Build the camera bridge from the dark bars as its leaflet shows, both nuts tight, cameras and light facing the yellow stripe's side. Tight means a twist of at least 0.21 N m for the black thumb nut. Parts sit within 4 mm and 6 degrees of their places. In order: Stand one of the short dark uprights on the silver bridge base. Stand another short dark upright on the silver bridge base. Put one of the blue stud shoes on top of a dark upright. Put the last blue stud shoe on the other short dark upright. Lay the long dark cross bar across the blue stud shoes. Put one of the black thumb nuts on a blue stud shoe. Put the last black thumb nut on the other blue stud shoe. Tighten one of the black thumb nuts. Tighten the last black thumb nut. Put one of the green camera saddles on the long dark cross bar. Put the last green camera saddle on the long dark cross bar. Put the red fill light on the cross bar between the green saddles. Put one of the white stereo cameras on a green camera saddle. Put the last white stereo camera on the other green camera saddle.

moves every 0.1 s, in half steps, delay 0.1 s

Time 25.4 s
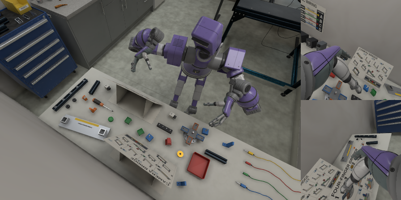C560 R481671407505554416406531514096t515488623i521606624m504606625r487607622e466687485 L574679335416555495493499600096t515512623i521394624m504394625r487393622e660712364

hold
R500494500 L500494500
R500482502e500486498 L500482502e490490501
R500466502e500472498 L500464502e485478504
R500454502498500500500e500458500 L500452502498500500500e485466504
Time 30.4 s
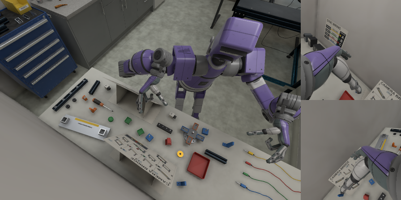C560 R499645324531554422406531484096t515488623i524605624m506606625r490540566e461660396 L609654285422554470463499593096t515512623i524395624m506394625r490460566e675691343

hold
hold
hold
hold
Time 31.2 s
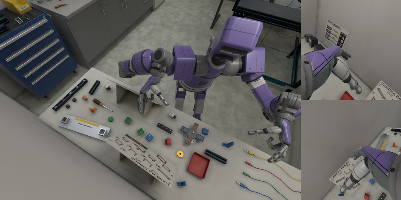C560 R499644326531554422406531484096t515488623i524605624m506606625r490540566e461661397 L609653286422554469463499593096t515512623i524395624m506394625r490460566e674691343

L502506500500504498500t500497501i500506501m500503500
L505514503501512498500t500492501i500511501m500508500
L509528504502522493500t500488501i500514500m500512500
L512544505502532491500t500488500i500512500m500512500
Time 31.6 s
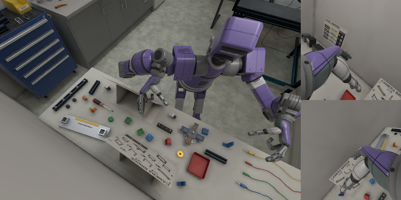C560 R499645326531554422406531484096t515488623i524605624m506606625r490540566e461661397 L610657287421557477471499596085t515504624i524406625m506402625r490460566e676692346

L514564507501542489500t500489500i500512500m500512500
L517582508501546487500t500488500i500506500m500512500
L517594510500546485500t500493500i500505500m500510500
L515602511498546486500t500495500i500503500m500505500
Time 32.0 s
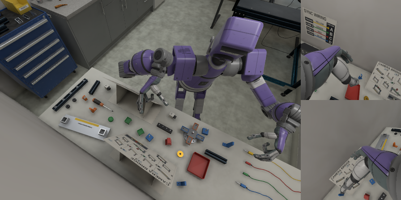C560 R499645326531554422406531484096t515488623i524605624m506606625r490540566e461661397 L613674290424564503504499600058t515490624i524417625m506417625r490460566e681699354

L514604507497540488500t500499500i500501500m501500500
L512608507497538488500t500491500i499505500m500504500r500500499
L510608508497534488500t500499500i500501500m500502500r500501500
L508604506498530490500t500495500i500503500m500503500r500501500
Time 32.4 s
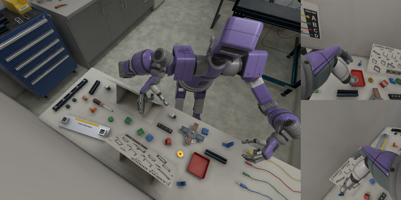C560 R499644326531554422406531484096t515488623i524605624m506606625r490540566e461661397 L617700293434571524534500594050t515486624i524421625m506421625r490460566e682705361

L508592506498526492500t500502500i500499500m500499500r500500501
L505576505497522495500t500501500i500499500
L503552503497516497500
L502530501499508496500
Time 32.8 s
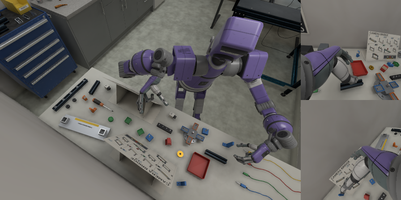C560 R499645326531554422406531484096t515488623i524605624m506606625r490540566e461661397 L618714294440573532547500588051t515486624i524420625m506420625r490460566e680709364

L502514501
hold
hold
L500500500
L500502500
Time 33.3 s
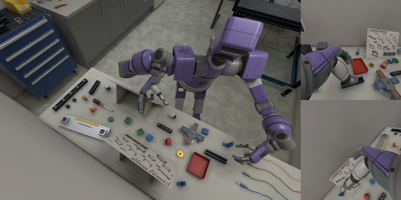C560 R499645326531554422406531484096t515488623i524605624m506606625r490540566e461661397 L618716294441574532548500588051t515486624i524420625m506420625r490460566e680709364

L501510496
L502522493
L503544487
L505564480
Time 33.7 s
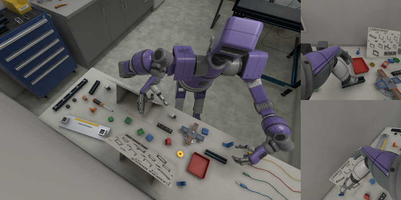C560 R499644326531554422406531484096t515488623i524605624m506606625r490540566e461661397 L619721292441574532548500588051t515486624i524420625m506420625r490460566e679710364

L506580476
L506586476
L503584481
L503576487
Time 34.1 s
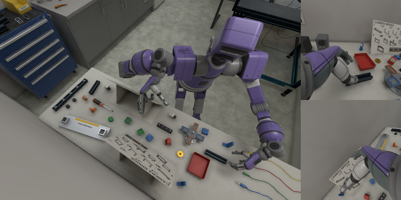C560 R499645326531554422406531484096t515488623i524605624m506606625r490540566e461661397 L620741287441574533548500588051t515486624i524420625m506420625r490460566e674714364

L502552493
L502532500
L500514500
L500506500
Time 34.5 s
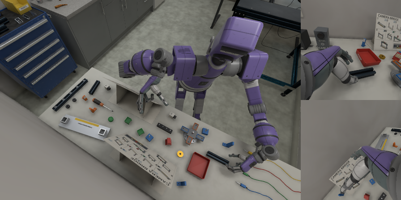C560 R499644326531554422406531484096t515488623i524605624m506606625r490540566e461661397 L620747287441574533548500588051t515486624i524420625m506420625r490460566e672715364

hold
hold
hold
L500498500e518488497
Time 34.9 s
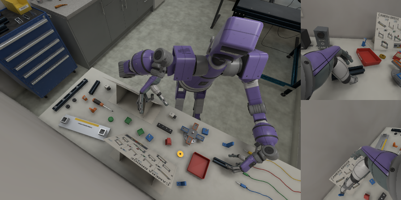C560 R499644326531554422406531484096t515488623i524605624m506606625r490540566e461661397 L620747287441574532548500588051t515486624i524420625m506420625r490460566e672715364

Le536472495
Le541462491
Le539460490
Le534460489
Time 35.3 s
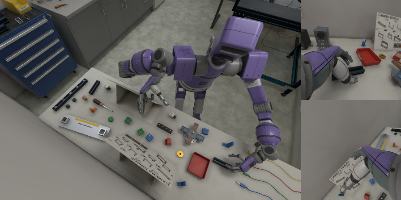C560 R499644326531554422406531484096t515488623i524605624m506606625r490540566e461661397 L620747287442574532548500588052t515486624i524420625m506420625r490460566e680708363

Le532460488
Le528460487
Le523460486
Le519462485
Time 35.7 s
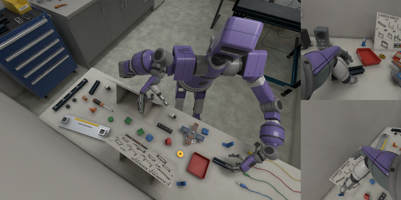C560 R499644326531554422406531484096t515488623i524605624m506606625r490540566e461661397 L620747287441574532548500588052t515486624i524420625m506420625r490460566e686699360

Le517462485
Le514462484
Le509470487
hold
